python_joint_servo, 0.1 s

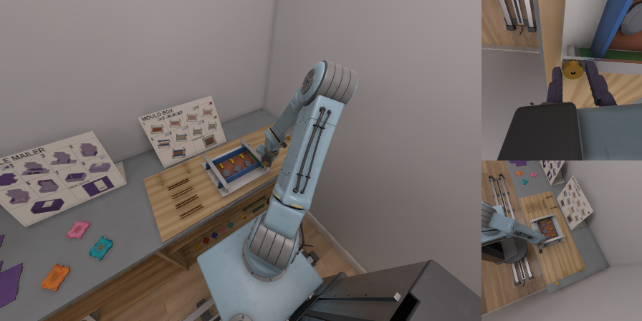R joints 61 39 25 124 -47 29 -119, 374 -276 94, 0 0 -100, 96 29 0, 33. Torso joints 523. Base. Head -33 49. Camera 5 142 747, 55 -36 -76, -55 -84 0
arm.servo_j([1.061, 0.683, 0.436, 2.159, -0.813, 0.504, -2.069])
arm.gripper.move(0.033)
torso.move(0.523)
base.move(0.000, 0.000, 0.000)
head.move(-0.579, 0.860)

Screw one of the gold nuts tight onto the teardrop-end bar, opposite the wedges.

arm.servo_j([1.085, 0.695, 0.471, 2.149, -0.855, 0.526, -2.191])
